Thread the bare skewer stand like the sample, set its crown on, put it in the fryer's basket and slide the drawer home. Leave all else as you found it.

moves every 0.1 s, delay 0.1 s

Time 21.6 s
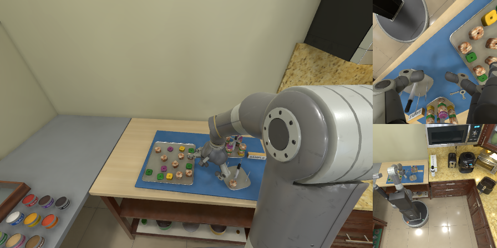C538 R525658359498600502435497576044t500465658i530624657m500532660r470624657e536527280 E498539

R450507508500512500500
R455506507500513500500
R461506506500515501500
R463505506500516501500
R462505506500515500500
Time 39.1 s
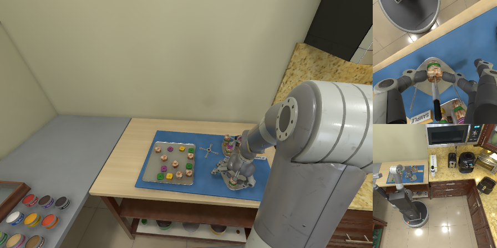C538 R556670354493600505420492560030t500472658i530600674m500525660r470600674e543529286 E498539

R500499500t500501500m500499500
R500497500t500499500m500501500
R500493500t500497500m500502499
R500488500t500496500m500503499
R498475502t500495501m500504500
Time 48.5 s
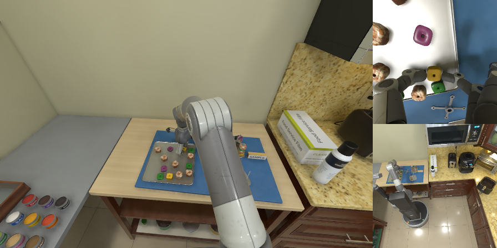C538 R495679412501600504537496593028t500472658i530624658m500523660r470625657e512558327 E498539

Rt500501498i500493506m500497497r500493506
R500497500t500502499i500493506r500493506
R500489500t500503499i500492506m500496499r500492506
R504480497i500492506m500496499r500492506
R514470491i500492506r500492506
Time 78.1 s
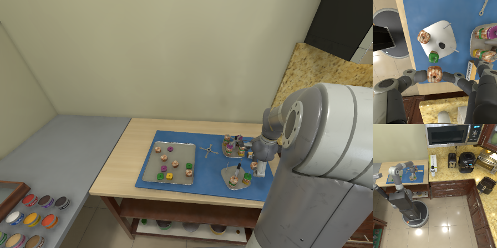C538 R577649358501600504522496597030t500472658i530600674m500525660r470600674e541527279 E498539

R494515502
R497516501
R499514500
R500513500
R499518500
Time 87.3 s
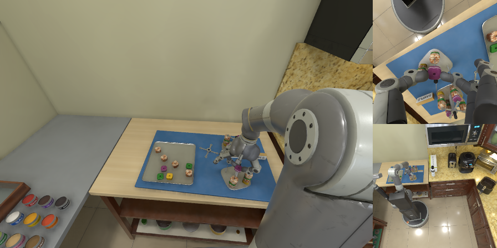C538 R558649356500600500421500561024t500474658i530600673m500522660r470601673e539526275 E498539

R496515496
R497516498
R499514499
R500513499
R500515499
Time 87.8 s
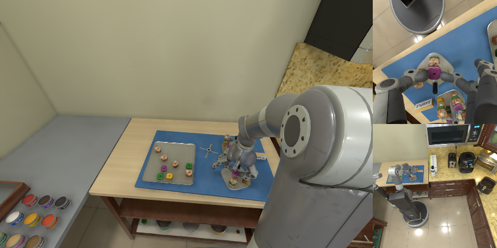C538 R556657354500600500420500561024t500474658i530600673m500522660r470601673e540527278 E498539

R500518500
R500516501
R500511500
R500505500
hold
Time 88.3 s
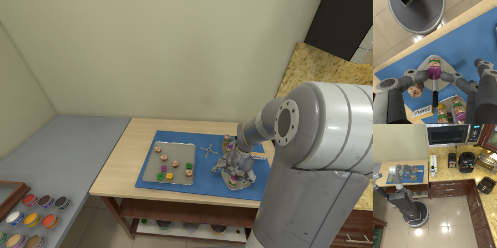C538 R556665354500600500421500561024t500474658i530600673m500522660r470601673e541528283 E498539

hold
R500499500t500502499
R500497500t500501500m500498500
R500494500t500499500m500501500
R499490500t500498500m500502500
R492480501500498500500t500496500m500504500
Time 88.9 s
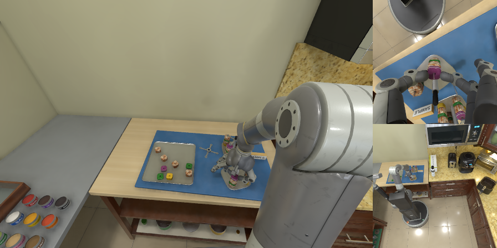C538 R556663354500600500421500561024t500474658i530600673m500522660r470601673e541528282 E498539

R483474502500497500500t500493500i500506497m500508500r500506497
R468484504500494501500t500493500i500514492m500509500r500514492
R456500506501492501500i500519488r500518488
R450508507501491501500i500516489r500516489
R449510506500492502500i500511491r500511491
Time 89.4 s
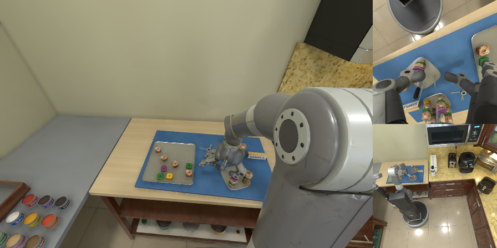C538 R537657356499600501414498551041t500467658i530617663m500531660r470617663e537527278 E498539

R450510506500493502500i500507494r500507494
R451510507501492502500
R454509505501490502500r500503497
R457508504501488503500r500503497
R455509505501489503500
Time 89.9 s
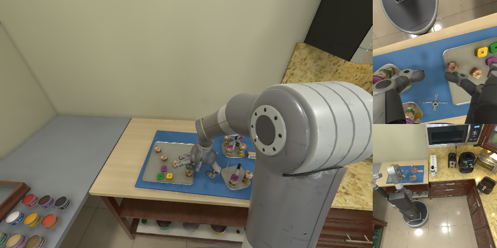C538 R514662360496600501407496537043t500466658i530624657m500532660r470620661e533528285 E498539

R452509507501492502500r500503497
R450510507501493502500r500503497
R450510506501492502500r500503497e483509519
R452510506501491502500r500503497e482510519
R456510505501492502500r500503497
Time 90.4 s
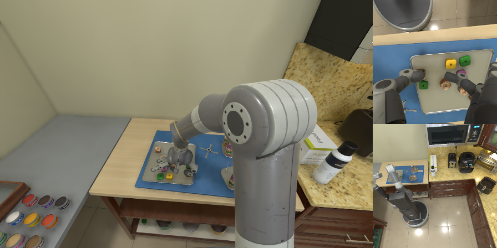C538 R487667363493600501402493521043t500466658i530624657m500532660r470617663e526532295 E498539

R472513503501495502500
R488513501500497501500r500505496
R497508501500499501500
hold
Rr500505496
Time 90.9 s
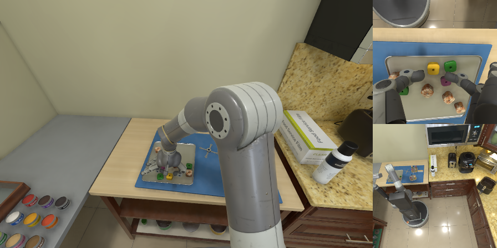C538 R476673365491600501401491514043t500466658i530624657m500532660r470619662e521537302 E498539

Rr500505496
hold
hold
R501503500r500502498
R501507500
R500511500
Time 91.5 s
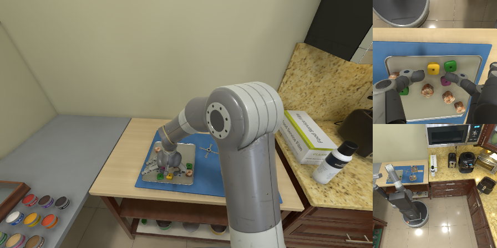C538 R476673365491600501401491514043t500466658i530624657m500532660r470623659e521537303 E498539

R500514500
R500512500
R500508500
hold
hold
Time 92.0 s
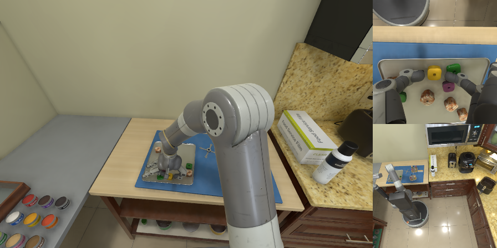C538 R476679365491600501401491514043t500466658i530624657m500532660r470623659e520539306 E498539

hold
Rt500510500m500491500r500502498
Rt500513500m500488500
Rt500513500m500488500
Rt500499499m500499499r500502498
Rt500498498i500496503m500497497r500500499
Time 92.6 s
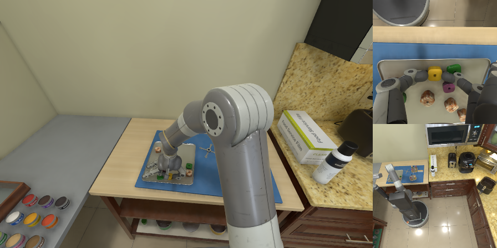C538 R476679365491600501401491514026t500474659i530624657m500524661r470622659e520539306 E498539

Rt500498498i500493506r500496503
R500496500t500502498i500493506m500495498r500494505
R501488500t500503499i500492506r500495504
R509479501500498500500i500492506r500497502
R522472504500495500500t500503499i500492506m500496499
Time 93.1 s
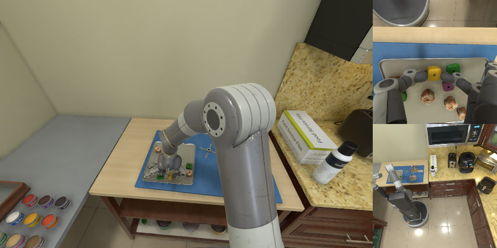C538 R476677364491600501401491514025t500473657i530617663m500522659r470614666e521538305 E498539

R536473505500491500500i500492505r500499501
R545479506500489500500i500493505
R549484507499489500500i500495503
R551486507499490500500t500503499i500495503m500495498
R548487507500490499500i500498501
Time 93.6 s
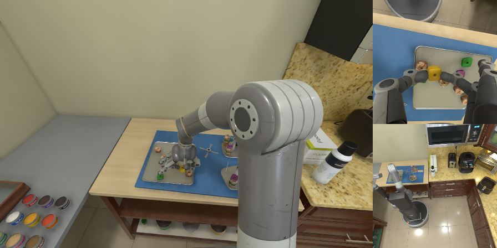C538 R499663368491600500401491496025t500474657i530606671m500522659r470611668e533532295 E498539

R541488505500487499500i500498501
R539488506500486499500
R544488507500487499500
R548487506499488500500
R550486506499489500500i500498501
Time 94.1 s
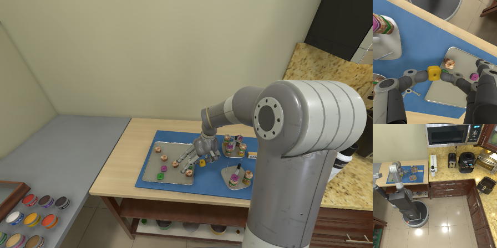C538 R523657371491600498404491472025t500474657i530603673m500522659r470611668e540531292 E498539

R549485507500490499500
R548486507500489499500
R541488505500490500500
R529492504500493500500
R516496502500496499500
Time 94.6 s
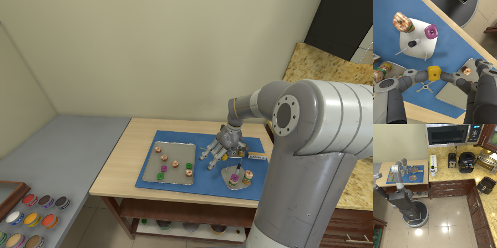C538 R546650373491600496411490455025t500474657i530602673m500522659r470611668e545531291 E498539

hold
R500500500
hold
hold
R501506497
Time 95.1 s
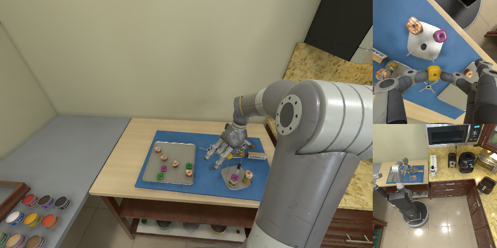C538 R551649374492600496413491452025t500474657i530601673m500522659r470611668e546531291 E498539

R503513494
R503517495
R501517498
R500516499
R500517500
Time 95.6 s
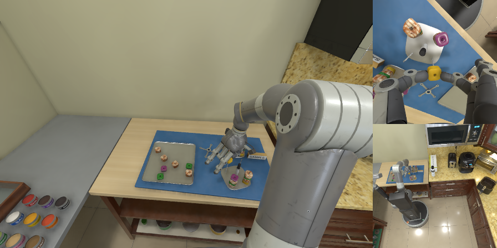C538 R551655372492600496413491452025t500474657i530601673m500522659r470611668e547532293 E498539

R500526500
R500535500
R499539500
R499536500
R500525500
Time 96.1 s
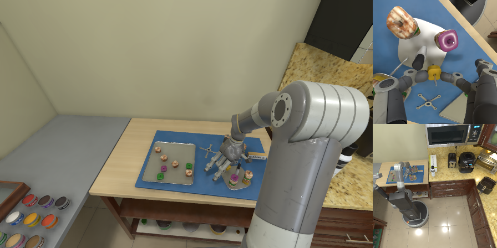C538 R551671372492600495413491452024t500474657i530601673m500521659r470611668e550536302 E498539

R500515500
R500506500
R500502500
hold
hold
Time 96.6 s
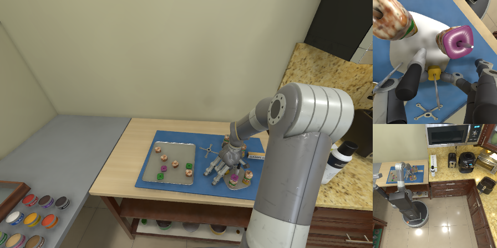C538 R551679372492600496413491452024t500474657i530601673m500521659r470611668e552539306 E498539

R500499500t500502500i500499500m500497499
R500498500t500501500m500499500
R500494500t500499500i500501500m500501500
R500487500t500498500i500501500m500502500
R500472500t500496500m500504500
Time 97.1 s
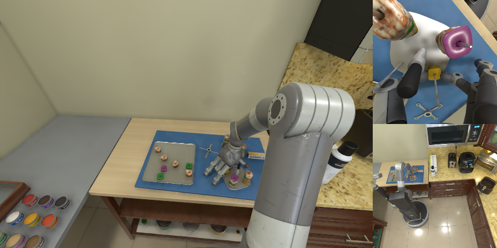C538 R551677372492600496413491452025t500473658i530602673m500522659r470611668e551538304 E498539

R499459500t500493500i500505497m500508500r500503498
R491454502t500492500i500513491m500509500r500508494
R480458505500499500500i500515490m500508500
R465476509500498499500i500515489m500505501r500506495
R454495512500497498500i500512491r500506495
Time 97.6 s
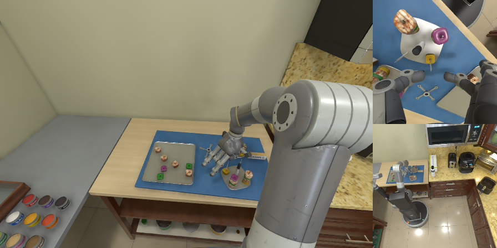C538 R547657373492600497413492451041t500466658i530612667m500531659r470617664e547532295 E498539

R448506514500496499500
R447509513500496499500i500505496e483507518
R448510512501497499500r500504496
R447510513501497499500
R448510513501496499500
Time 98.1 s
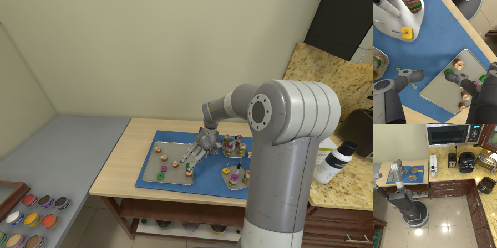C538 R520659380496600496416494446046t500464658i530624657m500533660r470622659e539535302 E498539

R449510513502495499500r500505496
R449509512502496499500t500501500r500503497
R448509512501497499500r500504496
R448509513501497500500
R449509513502497500500
